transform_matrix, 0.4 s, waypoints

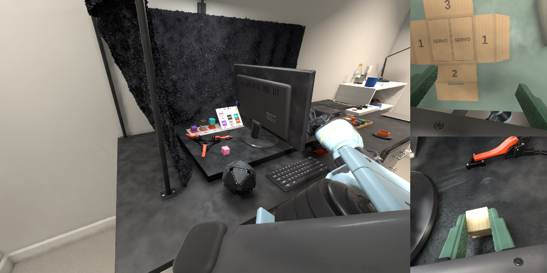R 36 -969 807, 53 -59 -61, -74 -67 0, 29. L 355 222 946, 2 21 -98, 51 -84 -17, 110. Base. Head -69 27. Camera 190 -85 1190, 32 -83 -46, -93 -36 0
right matrix: 0.405 -0.745 0.531 0.036 -0.452 -0.667 -0.592 -0.969 0.795 0.000 -0.607 0.807; gripper: 0.029
left matrix: 0.861 0.508 0.021 0.355 0.494 -0.845 0.207 0.222 0.123 -0.168 -0.978 0.946; gripper: 0.110
base: 0.000 0.000 0.000
head: -1.201 0.478

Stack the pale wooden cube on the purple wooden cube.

right matrix: 0.382 -0.751 0.538 0.059 -0.437 -0.660 -0.611 -0.933 0.814 -0.002 -0.580 0.949; gripper: 0.021
left matrix: 0.861 0.508 0.021 0.355 0.494 -0.845 0.207 0.223 0.123 -0.168 -0.978 0.946
head: -1.200 0.479
